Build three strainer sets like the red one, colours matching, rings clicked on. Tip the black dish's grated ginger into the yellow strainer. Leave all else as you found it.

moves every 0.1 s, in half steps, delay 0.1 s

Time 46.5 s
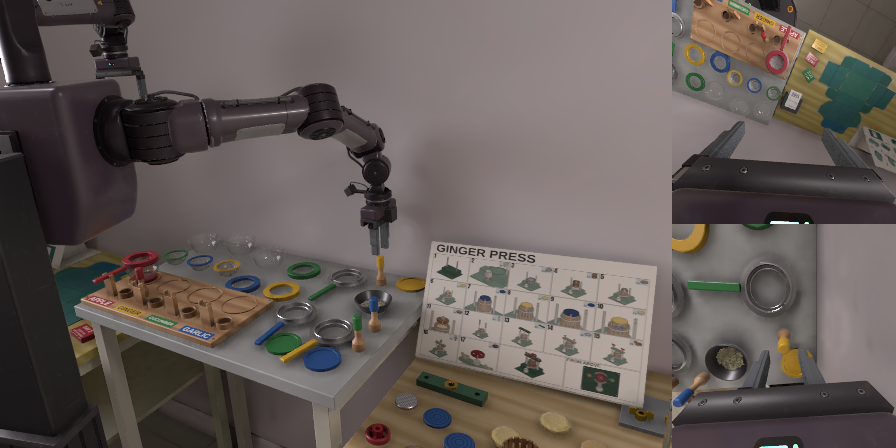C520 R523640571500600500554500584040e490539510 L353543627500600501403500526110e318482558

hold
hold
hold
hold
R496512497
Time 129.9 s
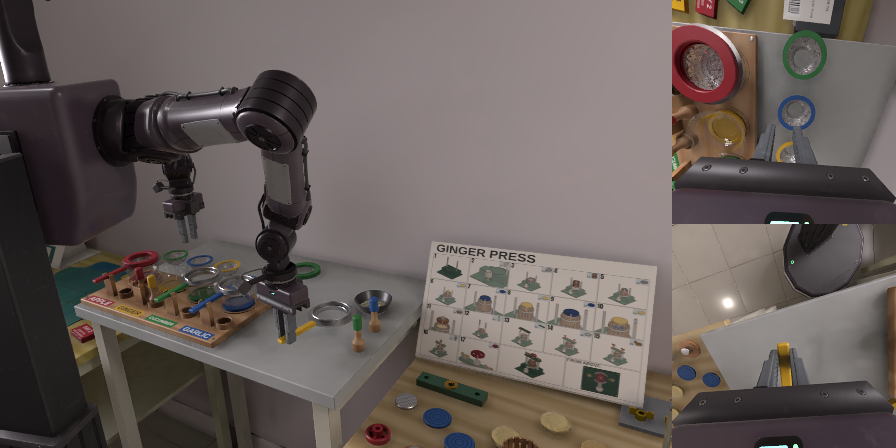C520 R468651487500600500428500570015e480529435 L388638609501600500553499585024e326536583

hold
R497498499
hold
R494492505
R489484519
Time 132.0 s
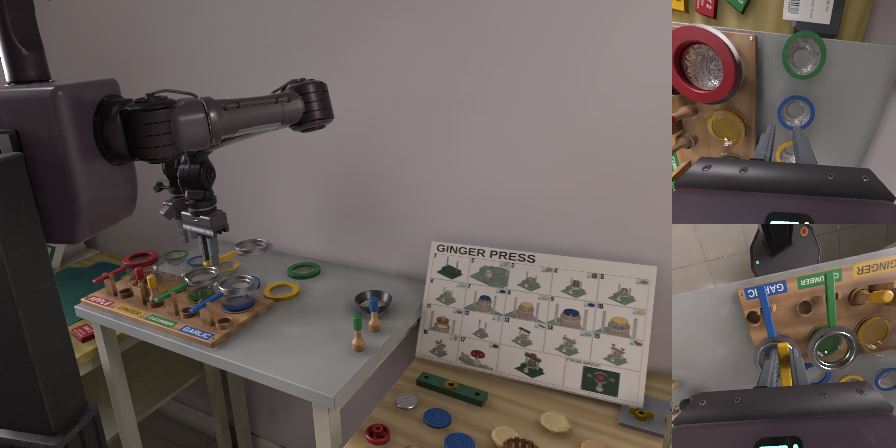C520 R418628541501600500421500562015e484535522 L388639610500600500553499585024e326536583

R401486530500494500500e406460586
R401490526e408482572
R400496522501496502500e407500561
R401504515500494500500
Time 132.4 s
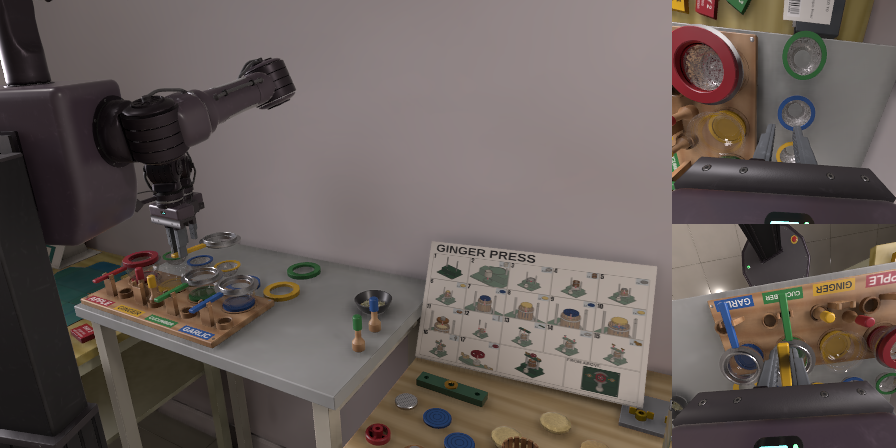C520 R397625548501600500419501559015e463526542 L388638610501600500553499585024e326536583

R401512511
R402522505503496501500
R412538498503496501500
R428554495501496502500
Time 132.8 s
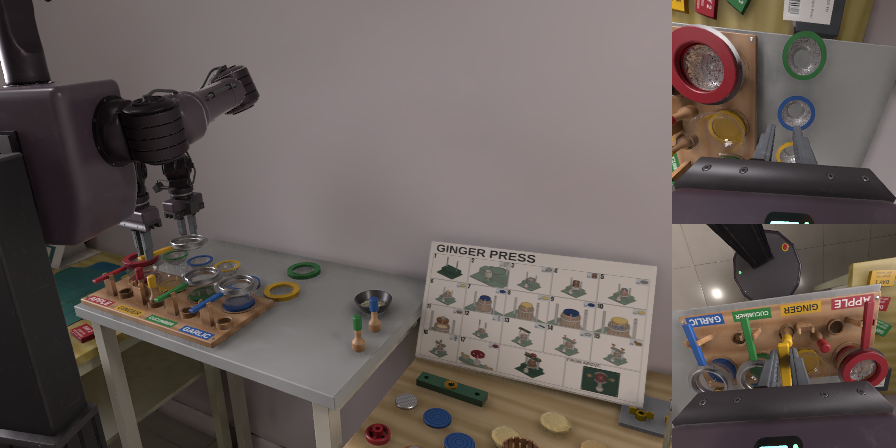C520 R375628551501600500417501556015e441530553 L388639610501600500553499585024e326536583

R453558494501496502500
R478548495
R495530498502498499500
R501514497
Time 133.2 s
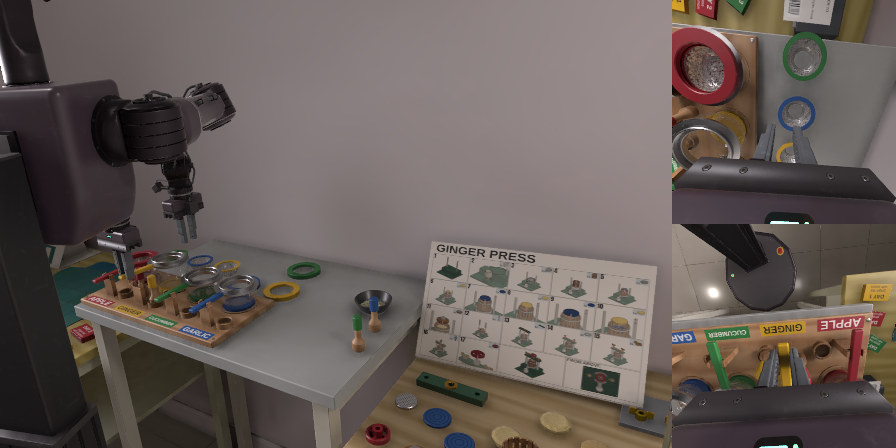C520 R363640551501600500416501554015e429539555 L387638610501600500553499585024e326536583

hold
R501498497
hold
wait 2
R505498497
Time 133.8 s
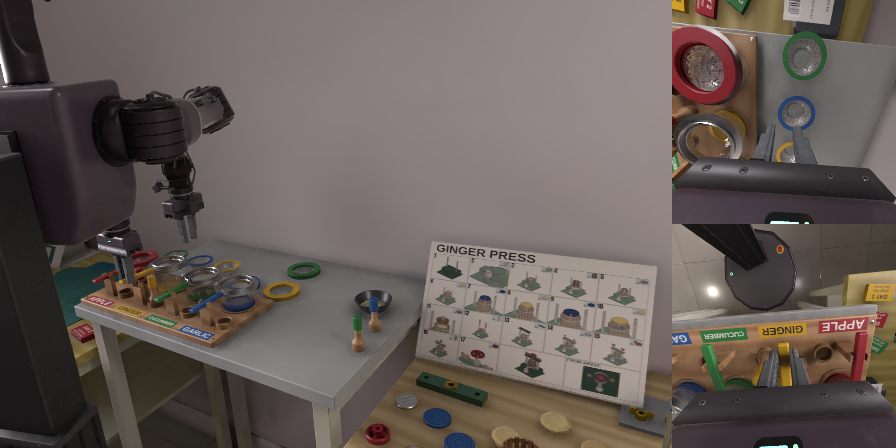C520 R363642551501600500415501553015e428540556 L388639610501600500553499584024e326536583

hold
hold
hold
R500506496504500498500
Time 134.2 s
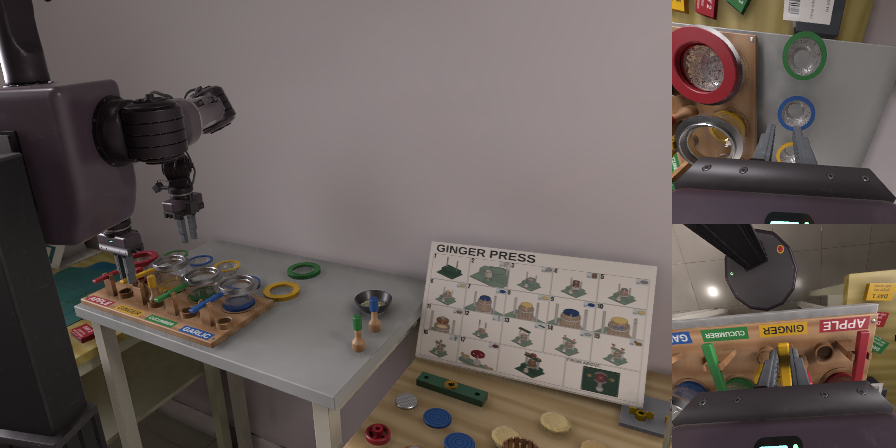C520 R364642551501600500415501553015e428540555 L388639610501600500553499585024e326536583

R500514496505500497500
R500518496507500496500
R501520497507500496500
R500516500505500497500e492502502
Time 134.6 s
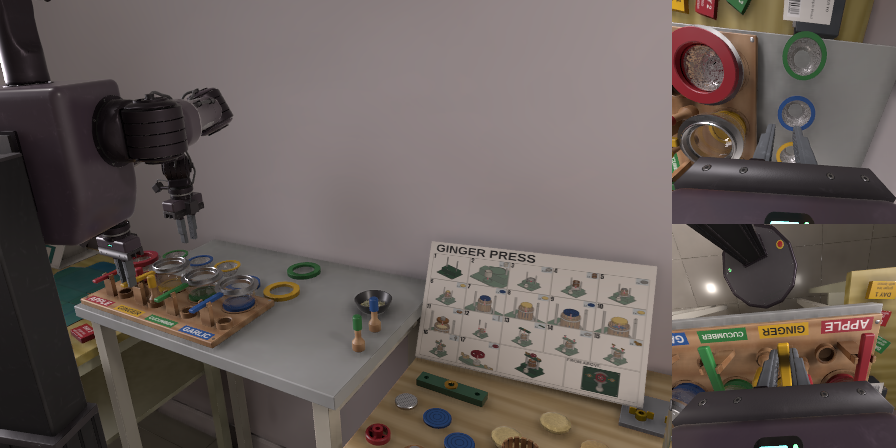C520 R364644551503600503415500553015e426541556 L388639610501600500553499585024e326536583

R502510499502500499516e496500500
R502504499
R501502497
hold
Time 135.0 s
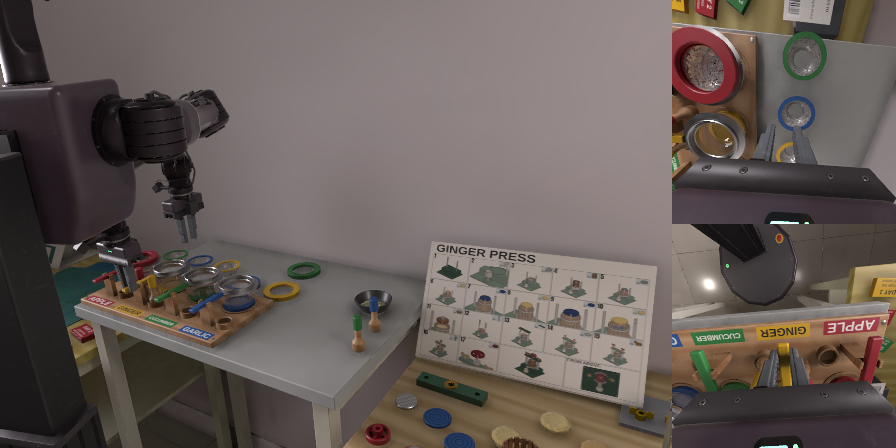C520 R364647551504600505415500553015e424542556 L388639610501600500553499585024e326536583

hold
hold
hold
hold
R501482497
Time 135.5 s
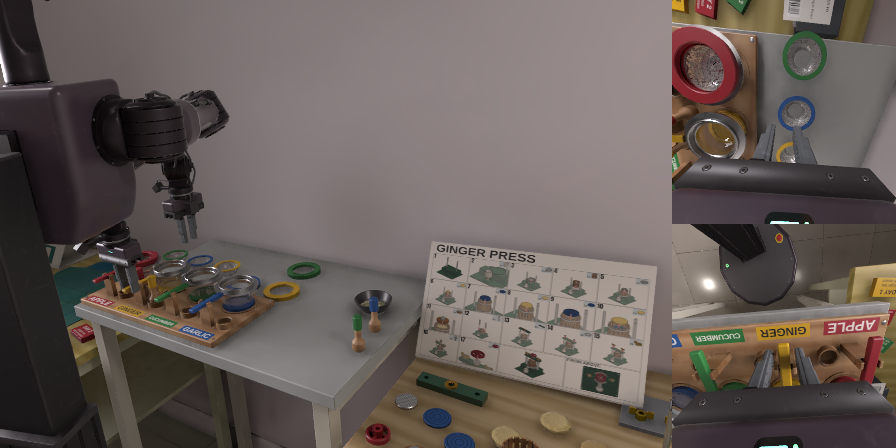C520 R364647551504600505415500553031e424542556 L388639610501600500553499585024e326536583

R501460497
R501434497
R506418499e521448497
R535430516e538428490
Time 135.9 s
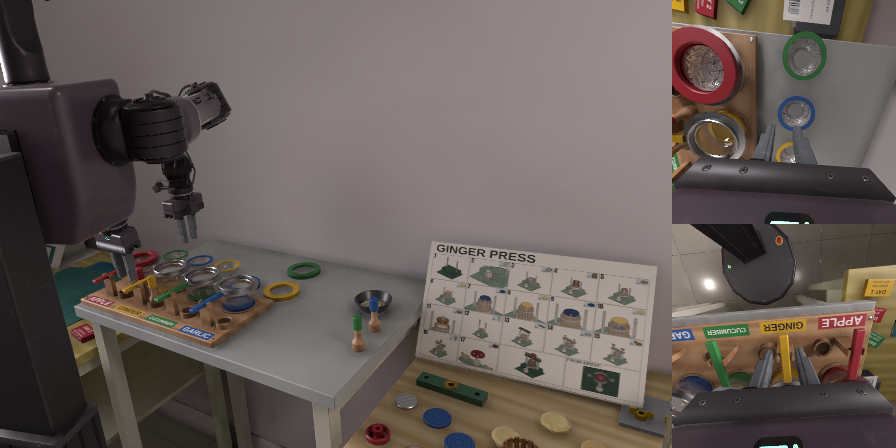C520 R364637551503600505415500553031e426538556 L388639610501600500553499584024e326536583

R568454534498500501500e567438483
R585472543e589460477
R591482545e589476472
R594488546498500501500e584482468
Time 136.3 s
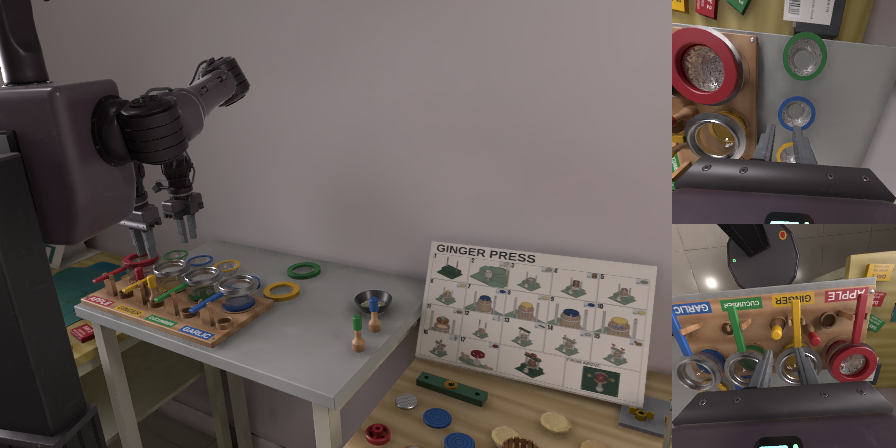C520 R379627559503600505415500553031e439525552 L387639610501600500553499585024e326536583

R591490545e575484466
R588492544498500501500e569494464
R588492544e567504463 L496498497500502500500
R589494546498500501500 L490494507500510500500
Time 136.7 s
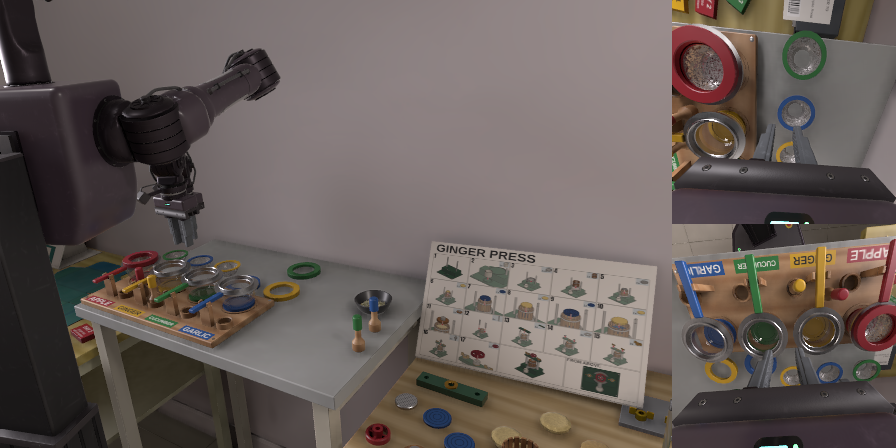C520 R399625569502600503415500553031e457522544 L388639610501600500554499584024e325536583

R590494547 L482492518500516500500
R590496547 L467500532500524500500
R587496546498500501500 L450510544500530500500
R587496546 L443520552500532500500
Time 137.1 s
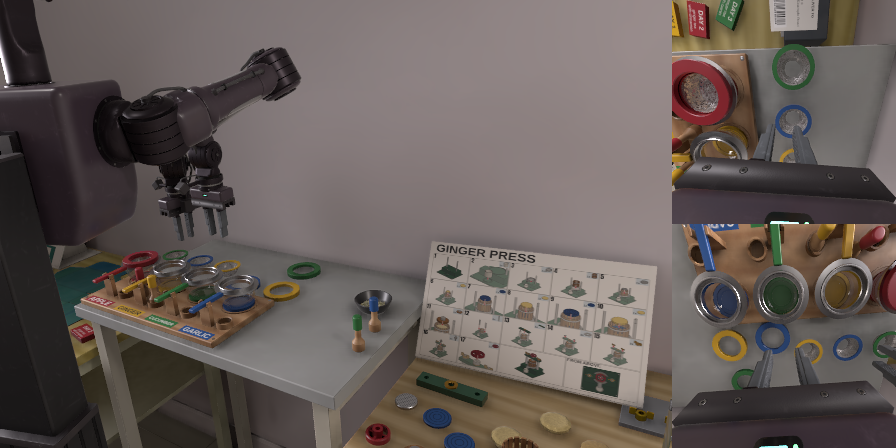C520 R420625580501600502415500553031e468522536 L383639615500600500566500575024e324535583

R587496546 L442528555502532499500
R584496544498500501500 L449536550502532499500
R577496540e498498501 L458538541500530500500e504546500
R561498530 L472536525500526500500e505550497
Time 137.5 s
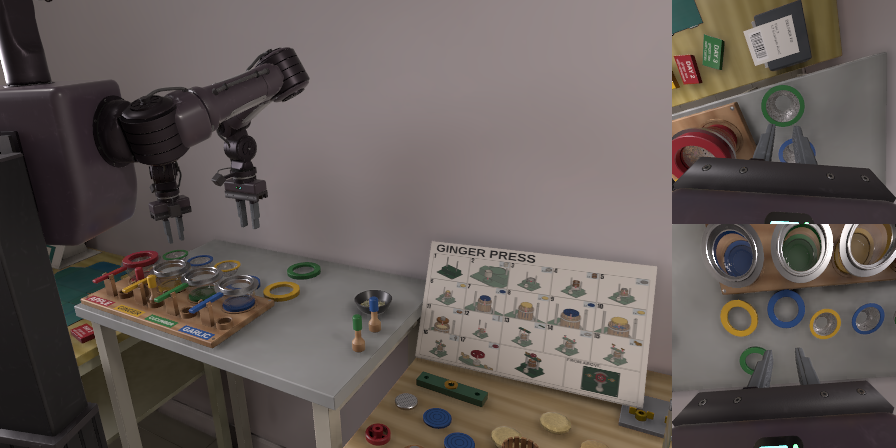C520 R439624591500600500415500553031e473522532 L371646627500600500582500557024e321537584

R541498520 L485530510502520499500
R519498506 L494514501502512499500
R504498498
hold
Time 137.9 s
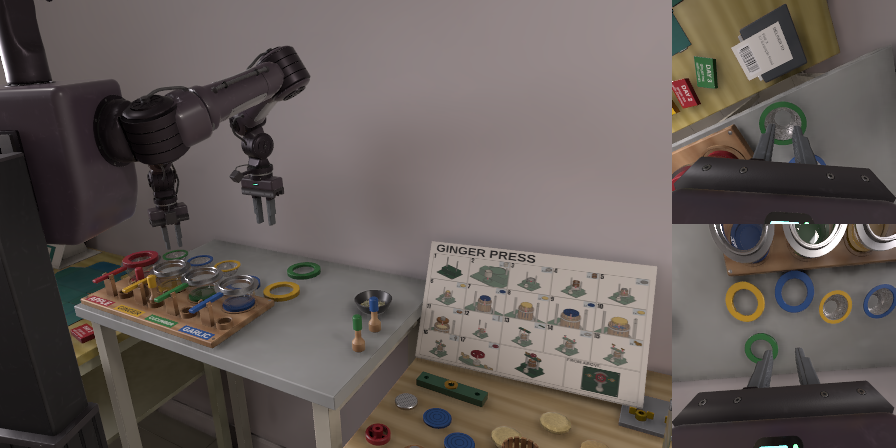C520 R447624595500600500415500553031e473521532 L368651630501600500589499546024e321543584

hold
hold
hold
R496500497
R495500498
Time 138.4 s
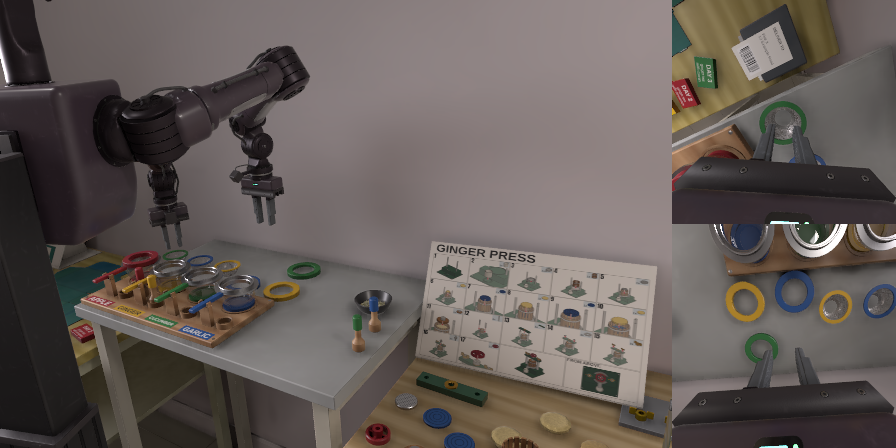C520 R447624595500600500415500553031e473521532 L369651630501600500589499546024e321543584

hold
hold
hold
L496510497
